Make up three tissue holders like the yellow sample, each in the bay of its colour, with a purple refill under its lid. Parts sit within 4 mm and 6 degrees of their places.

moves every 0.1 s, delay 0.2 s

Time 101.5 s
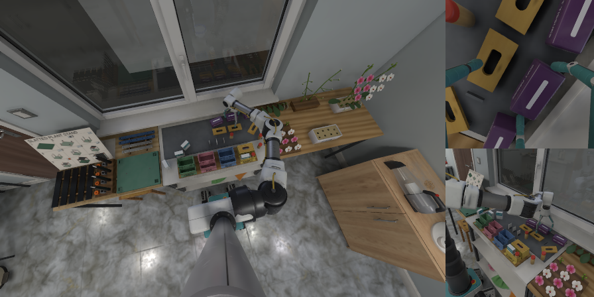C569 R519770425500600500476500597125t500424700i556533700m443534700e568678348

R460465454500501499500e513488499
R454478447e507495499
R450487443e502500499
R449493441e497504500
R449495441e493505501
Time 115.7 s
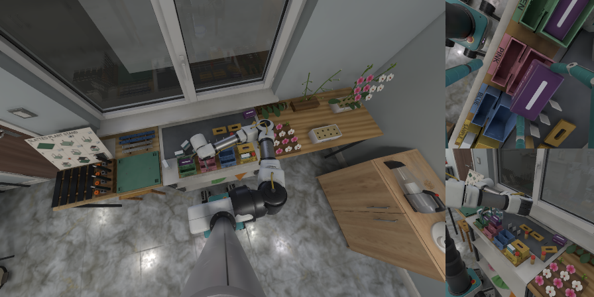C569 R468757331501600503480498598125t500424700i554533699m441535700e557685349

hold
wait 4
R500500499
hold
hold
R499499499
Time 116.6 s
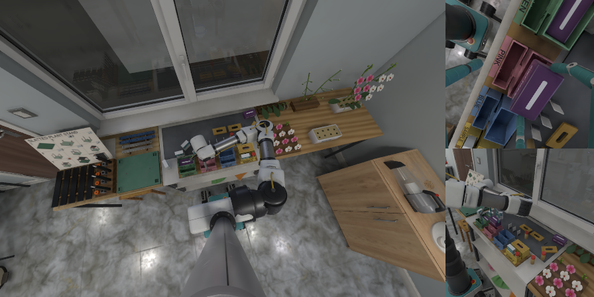C569 R468758331501600502480498598125t500424700i554533699m441535700e557685349

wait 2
R498504499501501499500
R498509498
R498516497
R498520497500501499500
R499523498
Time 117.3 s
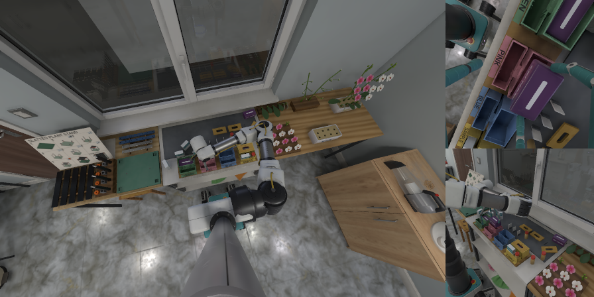C569 R468760331502600503480498598125t500424700i554533699m441535700e556687348

R500524498
R500521498
R500516498
R500510498
hold
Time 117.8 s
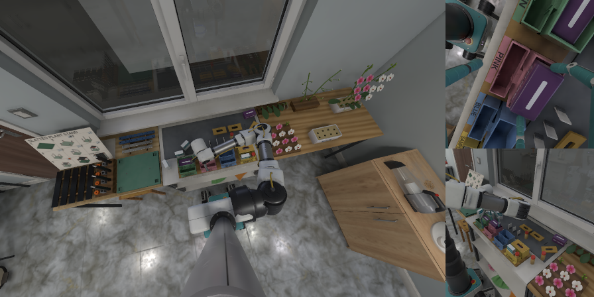C569 R468769330503600502481498598125t500424700i554533699m441535700e555691346

hold
hold
hold
Ri506503500m496502500
Ri508504499m495503499
Ri508504499m494504499
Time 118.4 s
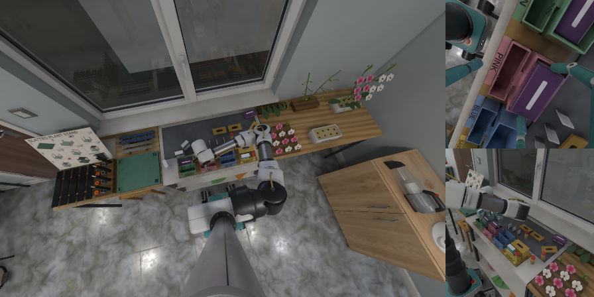C569 R468770330503600503481498598126t500424700i555533700m441536700e556692346

Ri505503500m496502500
Ri502501500m499499500
Ri501500501
Rm501498500
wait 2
R502492502
R507486507
R518484520
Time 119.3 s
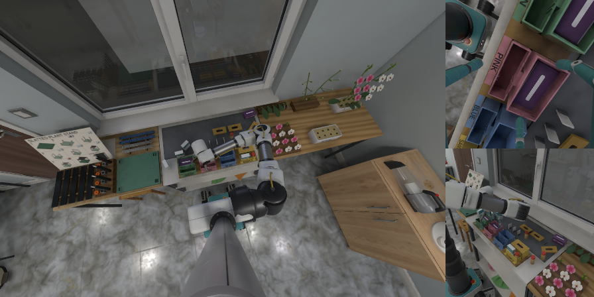C569 R468770330503600503481498598136t500424700i564537700m436537699e556692346

R530488532500499500500e536480502
R540492544500498500500
R546495551500497500500
R549497555
R550498556500497500500
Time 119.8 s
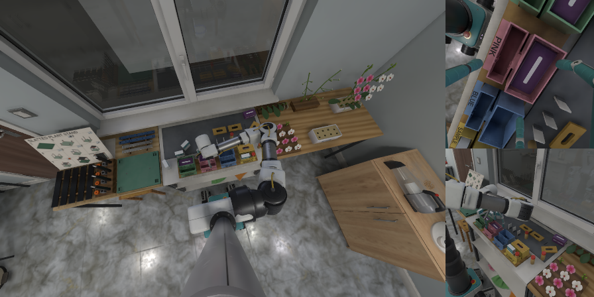C569 R477766340503600503480498598136t500424700i564537700m436537699e568685347

R550498556
R550499556500498500500
R550499556500498500500e537482489
R551499555499497500500
R551498556
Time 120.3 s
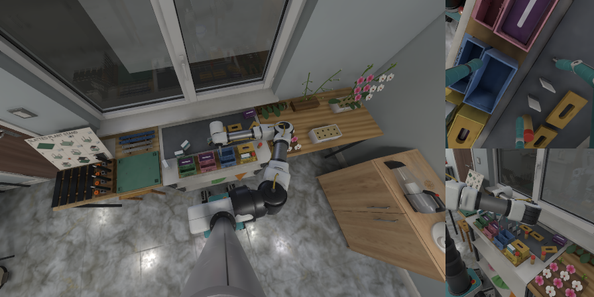C569 R497766364502600502476499597136t500424700i564537700m436537699e584679343

R551498556500497500500
R551498556
R551498556500497501500
R551498556
R551498556500497500500e507491498
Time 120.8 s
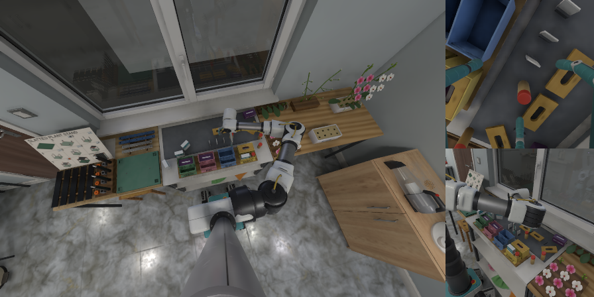C569 R514765384502600501473499596136t500424700i564537700m436537699e593674339

R551498555e503492500
R550498556501497500500e498493503
R550498555e494496505
R550498556500497500500e488498507
R550498556e482501509
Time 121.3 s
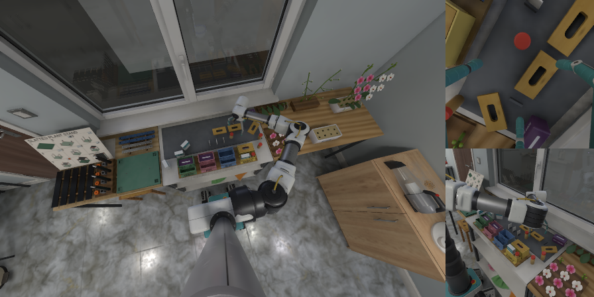C569 R533766405501600500470500595136t500424700i564537700m436537699e594671339

R550499555500498500500e475501513
R547501552500498500500
R544504547501497500500
R534507536
R525510525
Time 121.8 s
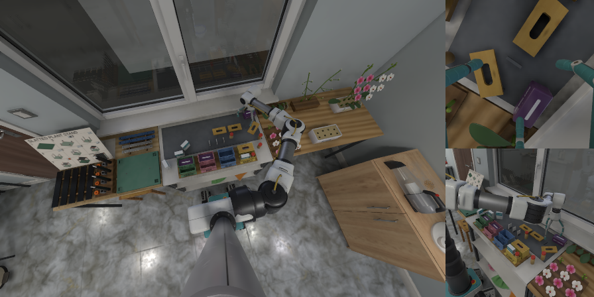C569 R553766428500600499467501594136t500424700i564537700m436537699e584672344

R514508513
hold
hold
hold
hold
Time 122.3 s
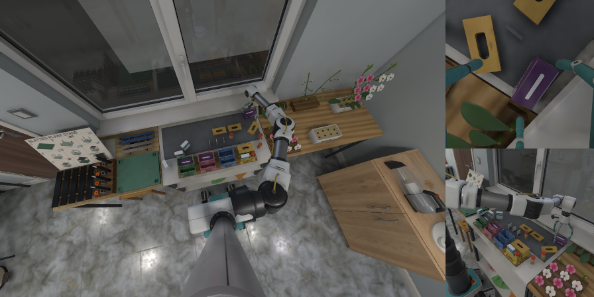C569 R560769435500600500465500594136t500424700i564537700m436537699e577674346

R499498498500500500500
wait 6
R499497497
hold
hold
hold
hold
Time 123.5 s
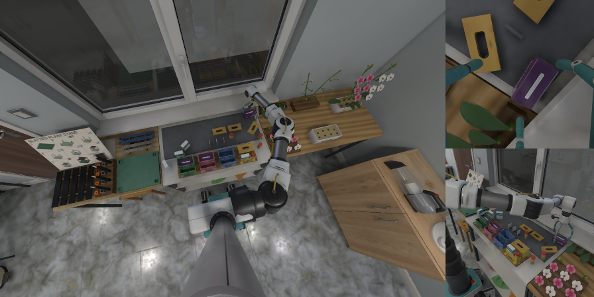C569 R560769435500600500465500594136t500424700i564537700m436537699e578674346

R499506498
R500513498
R500519498
R500519498
R499516498
R499513497
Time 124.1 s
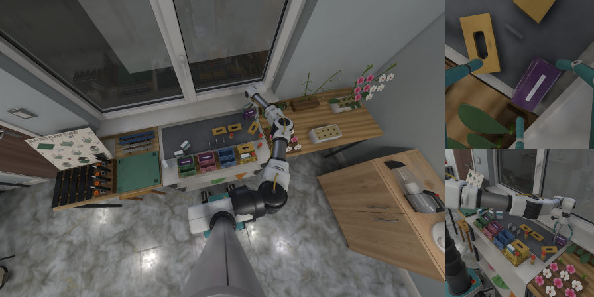C569 R560773435500600500465500594136t500424700i564537700m436537699e575676346

R499508498
hold
hold
hold
hold
